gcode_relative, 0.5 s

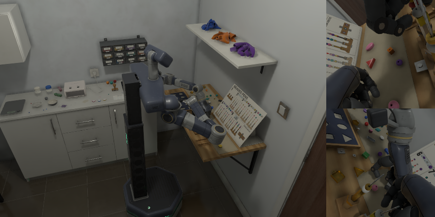R 345 -22 969, 0 0 -100, 77 64 1, 12, tips 18 28 106, 17 66 108, 6 43 74, -10 41 65, -22 40 58. L 449 53 893, -1 0 -100, -34 94 0, 16, tips 17 -25 107, 17 -69 108, 6 -43 74, -10 -40 66, -22 -40 59. Base. Camera -297 -1358 2062, 23 79 -57, 96 -28 0

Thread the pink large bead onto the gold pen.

T1 G91 G1 X-0.2 Y-1.3 Z29.6
T1 M100 (ring) 0.0 -1.1 0.0
T1 M100 (little) 0.7 -1.3 2.0
